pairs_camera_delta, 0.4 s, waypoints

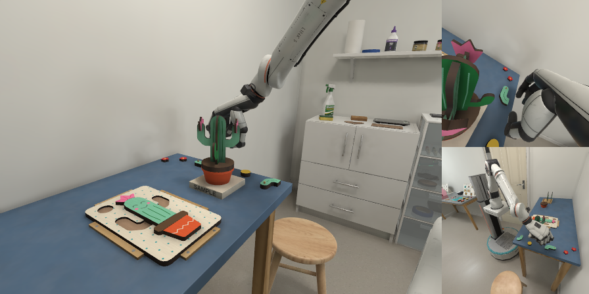R 14 -3 832, -9 95 28, -77 -25 59, 25, tips 24 34 155, 24 99 156, 9 62 105, -14 57 94, -30 55 85. Base. Camera 319, 2 -96 -28

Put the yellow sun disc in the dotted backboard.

position x=+83 y=+56 z=-31 rotation rx=+2.0 ry=-6.5 rz=-4.1 grip=+1 thumb thumb_x=+0 thumb_y=+0 thumb_z=+0 middle middle_x=+0 middle_y=+0 middle_z=+0 ring ring_x=+0 ring_y=+0 ring_z=+0 little little_x=+0 little_y=+0 little_z=+0
